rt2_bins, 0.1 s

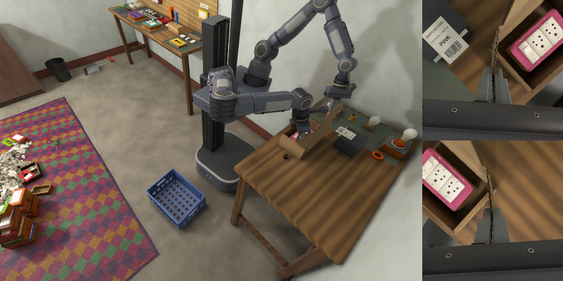R 500 -135 176, 26 22 -94, 65 -76 0, 2. L 532 138 176, 20 -28 -94, -81 -58 0, 2. Base. Camera 603 -866 856, -44 48 -76, 74 68 0

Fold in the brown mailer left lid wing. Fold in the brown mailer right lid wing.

0 126 132 128 129 128 105 254 125 124 128 129 129 151 255 128 128 128
